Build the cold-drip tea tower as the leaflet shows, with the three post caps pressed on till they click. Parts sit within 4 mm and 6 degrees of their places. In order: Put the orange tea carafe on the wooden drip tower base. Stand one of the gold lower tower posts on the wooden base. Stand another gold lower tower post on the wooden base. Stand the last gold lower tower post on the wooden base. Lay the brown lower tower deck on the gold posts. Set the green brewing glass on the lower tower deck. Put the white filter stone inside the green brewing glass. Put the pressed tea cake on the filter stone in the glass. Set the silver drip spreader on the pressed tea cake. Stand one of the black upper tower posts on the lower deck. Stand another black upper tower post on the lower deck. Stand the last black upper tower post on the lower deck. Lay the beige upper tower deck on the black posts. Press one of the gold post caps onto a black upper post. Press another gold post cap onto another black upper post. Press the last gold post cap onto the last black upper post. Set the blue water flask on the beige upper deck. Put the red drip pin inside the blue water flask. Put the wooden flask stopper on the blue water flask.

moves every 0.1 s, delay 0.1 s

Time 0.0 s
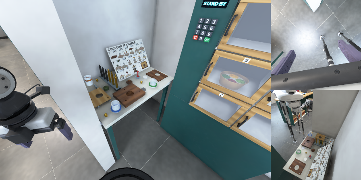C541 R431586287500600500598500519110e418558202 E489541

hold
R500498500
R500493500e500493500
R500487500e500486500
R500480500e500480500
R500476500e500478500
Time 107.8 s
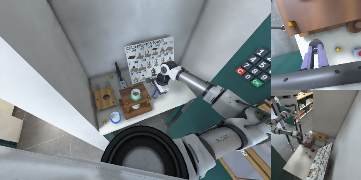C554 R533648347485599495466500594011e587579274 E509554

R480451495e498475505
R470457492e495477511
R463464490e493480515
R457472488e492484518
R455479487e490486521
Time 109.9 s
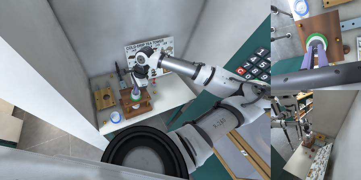C554 R500628339484599494466500594011e581567288 E509554

R500508500
R500505500
hold
hold
R500501500500500501508
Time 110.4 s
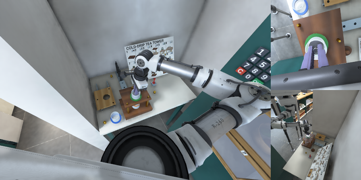C554 R500631339484599495466500594011e581569289 E509554

hold
R500500500500500500500
Re500496500
hold
hold
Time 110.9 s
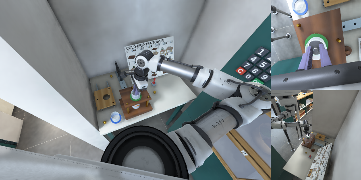C554 R500631339483598495466499594019e581569288 E509554

hold
R500497500
R500492500
R501486500
R500482502500500500513
R496483508
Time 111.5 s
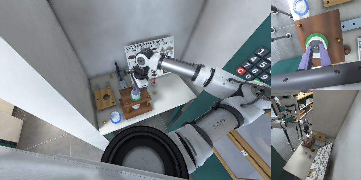C554 R500628339484598495466500594019e581567288 E509554

R491487517e490490516
R485496531501500498500
R479503541501500497500
R477508546501500497500
R477510548502500496500e467500540
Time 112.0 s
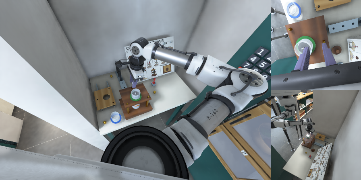C554 R495623351486599495466500594032e574564299 E509554

R476510548502500496500e463499539
R476509548502500496500e462501536
R476509548502501496500e459503534
R477510548503501495500e459503530
R477510548503500495500e455505529
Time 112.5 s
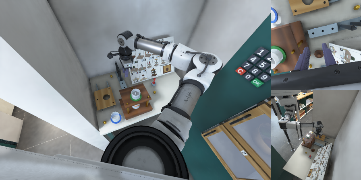C554 R483628377493600497466500594032e554565320 E509554

R477510548503500496500e454507526
R478512546502500497500e453510523
R480513541502500497500e456509518
R486513528
R493513514
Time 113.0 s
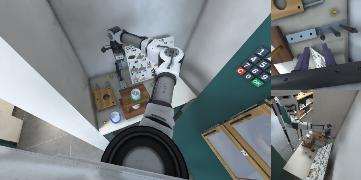C554 R472633401500600500466500594032e530569333 E509554

R498509506
hold
hold
hold
R501505500
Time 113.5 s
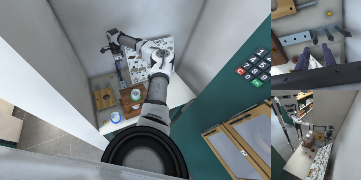C554 R470637405501600501466499594032e525571335 E509554

R501511500
R500519499
R500525499
R500529499e499512501
R500529500
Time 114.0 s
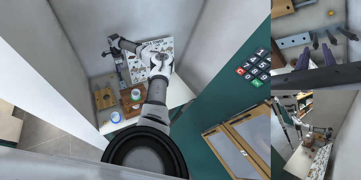C554 R470646405501600501466499594032e525575335 E509554

R500525500
R500520500500500501500
R500515499
R500509500
R500504500
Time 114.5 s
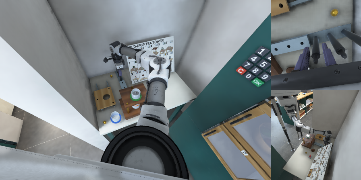C554 R470656404500600501466499594032e525581335 E509554

R500501500
R500500500500500500468
hold
hold
hold
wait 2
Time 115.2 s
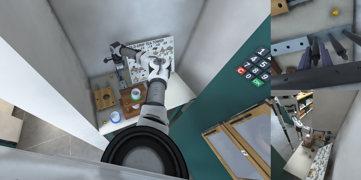C554 R470657404500600501466499594018e524581335 E509554

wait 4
R500497500
R500492500
R500485500e501489500
R501479498e502486501
R505473491e513483497
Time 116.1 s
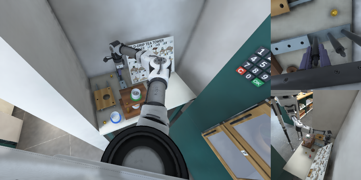C554 R470655404500600501466499594017e525580335 E509554

R510471481
R516468470
R520469462e541478482
R522470459e541478479
R523471458e539480477
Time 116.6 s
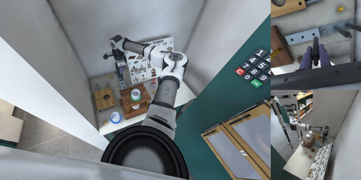C554 R476640393500600502466498594017e539571329 E509554

R522471458e535480476
R522470458e533479474
R522470458e532482472
R523471459e530481470
R521475461
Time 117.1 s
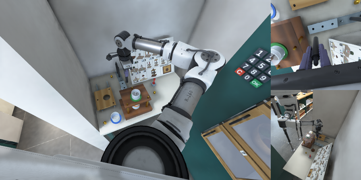C554 R487625370500600502466498594017e558560316 E509554

R518480466
R512491476
R507500487
R503503495
R501502498
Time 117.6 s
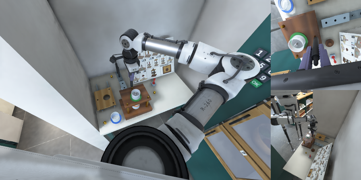C554 R494617355500600501466499594017e568556304 E509554

hold
hold
R500502501
R500505501
R500507501
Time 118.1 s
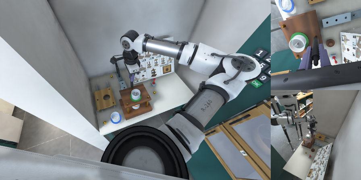C554 R495618355500600501466499594017e568556304 E509554

R500507500
R499508500e501501500
R500510500e500503501
R500509500e500503501
R500506500e501503500
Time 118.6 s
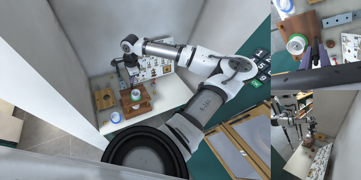C554 R495623355500600501466499594017e569558305 E509554

R500502500500500501500e500502500
hold
hold
hold
R499501500500500500514
R499501500500500500513
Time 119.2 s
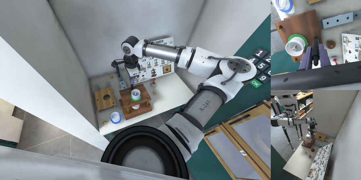C554 R495624355499600501466499594017e569559305 E509554

R500501500
hold
hold
hold
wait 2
R500496500
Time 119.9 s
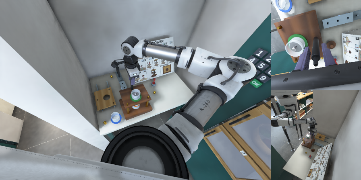C554 R495624355499600501466499594030e569559305 E509554

R500491500
R500483500
R500477500
R501470500e498483496
R500466501500500500503e496481497
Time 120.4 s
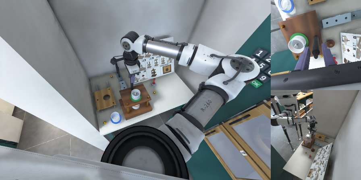C554 R495618355499600501466499594030e569557304 E509554

R498468505e493484501
R494476512500499499500
R489490523501496497500
R483503532502493495500
R481513538503491493500e468500530
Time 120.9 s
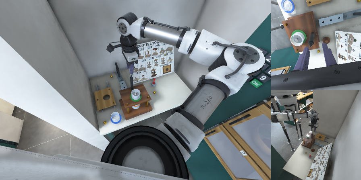C554 R492604360501600501464499593033e564549307 E509554

R481519540504490492500e465502530
R481522540505489492500e465505528
R481523540505488492500
R481524540506488492500
R481524541507488492500
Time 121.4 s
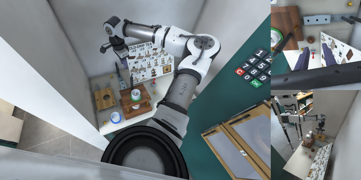C554 R483613381514599509447500585033e546552322 E509554

R481523541507488493500e465510519
R481523541507489493500e466510516
R481523541507489493500e465513515
R480523540507489494500e465516514
R481524538507490495500e468517511
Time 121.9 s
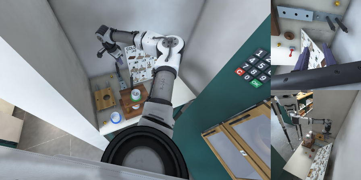C554 R473625403525594523431501572033e527558332 E509554

R484524533505493496500
R489521522503497498500
R494516511502499500500
R499509504
hold
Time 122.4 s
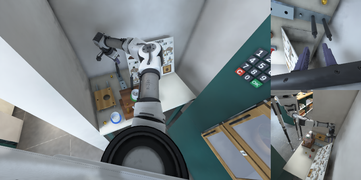C554 R467636417527591531424501565033e514567337 E509554

hold
hold
R500505500
R500512500
R500520500
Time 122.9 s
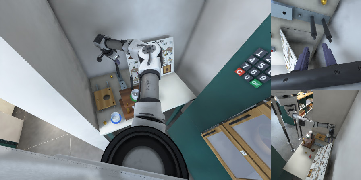C554 R467638417527591532424500565033e514568337 E509554

R500524500
R499528500e496512501
R499529500
R500526500
R501521500
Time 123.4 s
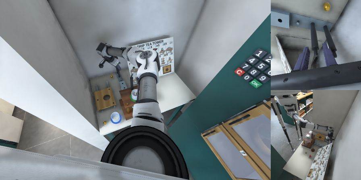C554 R466652417527591532424500565033e512574337 E509554

R501514500
R500509500
hold
R500502500
R500500500500499500467
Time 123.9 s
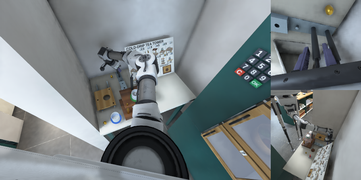C554 R467657417527591532424500565033e511579337 E509554

hold
R500500500500500500500
R500500500
hold
hold
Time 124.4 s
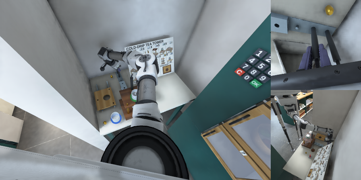C554 R467657417527591532423500564017e511579337 E509554

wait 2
R500496500
R500492500
R500485500
R500479499
R501470498e507480498
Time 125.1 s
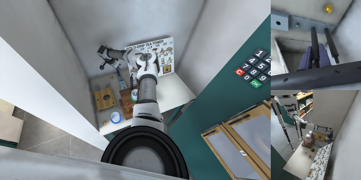C554 R467653417527591532423500564017e512577337 E509554

R503462494e509474498
R509457488500501500500e518471495
R515458479500502500500e527472492
R522464470499503500500e534471488
R526471463499503500500
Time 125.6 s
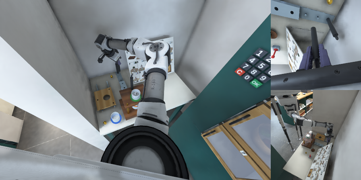C554 R471633410527591532424499566017e520564335 E509554

R530478459499503500500
R532483457499503500500
R532485456499503499500e539479476
R532486455499504499500
R532486455499504500500
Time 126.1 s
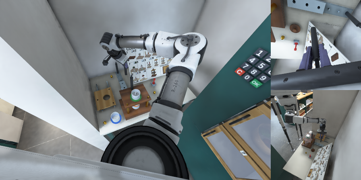C554 R486622388529591530428500569017e541552325 E509554

R532486455499503500500e540499472
R532486456500503500500e541502469
R532486456500503500500e536495466
R532486456499504500500e533489462
R532486455499504500500e531489459
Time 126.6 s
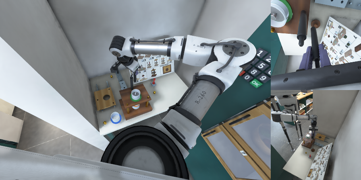C554 R502615364530591528432500573017e561548308 E509554

R533488455499503500500e528490456
R532491456499503500500
R528500460
R523509467
R515515480
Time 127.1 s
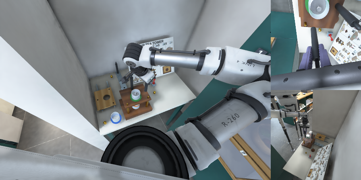C554 R517612341531591526435500576017e576544286 E509554

R507516491500501500500
R501511497
hold
R500500500
hold
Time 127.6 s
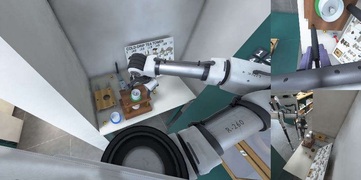C554 R520617337531591526436500577017e580547281 E509554

hold
hold
R500502500
R500505501
R500506501
R500507500
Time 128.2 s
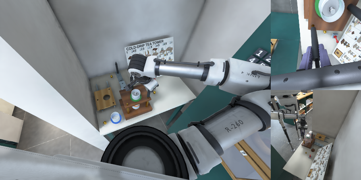C554 R520618338531591526436500577017e580548281 E509554

R499509499e499500503
R499510500
R500508500
R500506500
hold
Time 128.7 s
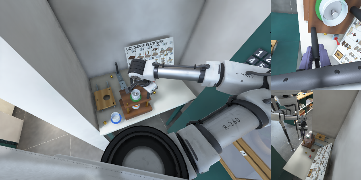C554 R520623337531591526436500577017e580549282 E509554

hold
hold
R500501500499500500515
R500501500499500500513
hold
hold
